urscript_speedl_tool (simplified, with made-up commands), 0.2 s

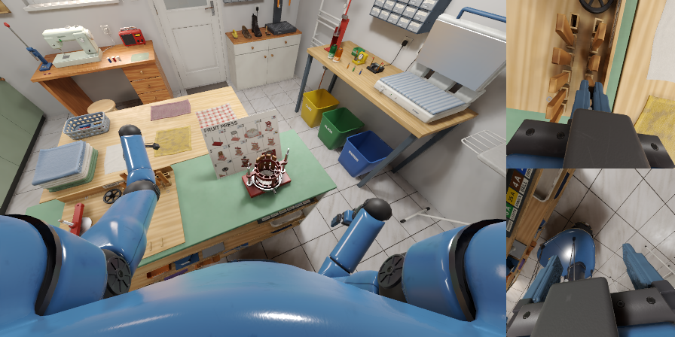R 402 754 195, 0 100 0, 94 0 -35, 94. L -573 705 475, -32 94 -13, -38 0 93, 9. Base. Camera 1704, 0 83 56, 100 0 0

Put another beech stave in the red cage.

right: speedl(in_tool([0.000, 0.000, 0.000, 0.00, 0.00, 0.00]), a=5)
right: rq_move(0)
left: speedl(in_tool([0.029, -0.002, -0.108, -0.01, 0.00, 0.01]), a=5)
left: rq_move(255)
set_base([0.000, 0.000, 0.00])
